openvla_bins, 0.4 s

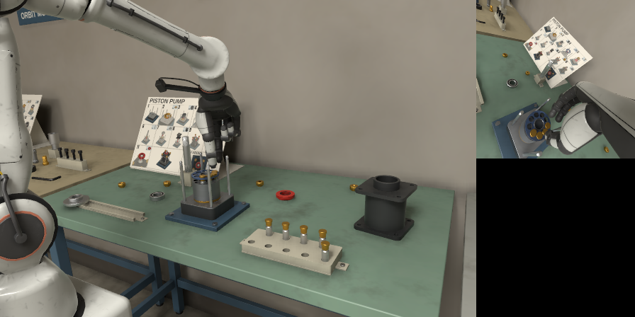R -66 -2 999, 7 97 24, 3 -24 97, 30, tips 21 39 177, 34 90 178, 9 90 178, -14 57 90, -31 57 82. Base. Camera 432, -5 -96 -28

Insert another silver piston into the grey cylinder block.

147 111 95 130 148 133 49 128 128 128 128 128 128 128 128 128 128 128 130 128 127 130 128 128 128
